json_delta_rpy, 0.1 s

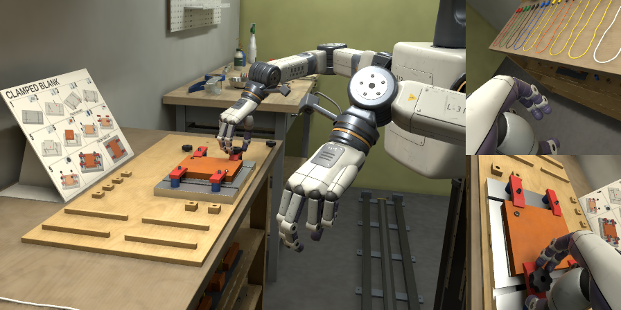R 449 -323 84, 2 1 -100, 87 49 3, 39, tips 15 20 124, 24 74 125, 6 74 125, -10 40 66, -22 39 60. L 505 413 166, 4 0 -100, -85 -53 -4, 32, tips 15 -23 124, 23 -70 126, 6 -70 125, -10 -40 66, -22 -39 59. Base. Camera 752 1081 494, -20 -94 -29, -98 20 3

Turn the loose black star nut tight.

{"right": {"position": {"x": 0.5, "y": 0.0, "z": 0.2}, "rotation": {"roll": 0.0, "pitch": 0.4, "yaw": 8.2}}}
